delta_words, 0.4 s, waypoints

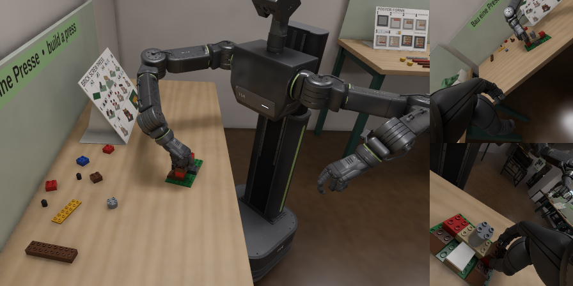R -67 674 841, 1 100 1, 97 0 -23, 25, tips 13 20 104, 20 58 105, 6 58 105, -8 36 47, -18 35 42. L 354 535 607, 0 100 0, 99 0 14, 40, tips 13 -13 104, 20 -65 105, 5 -65 105, -8 -34 55, -18 -33 50. Base. Camera 737, 4 56 83, 100 -8 0

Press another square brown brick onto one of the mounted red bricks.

R left 1 up 1 away 1 tipaway 0 open 3t500499500i500502500m500501500r500500500l501499501 L left 1 near 1 tipaway 0 close 1t499501500i499500500m500500500r500500500l500500499 B500500501
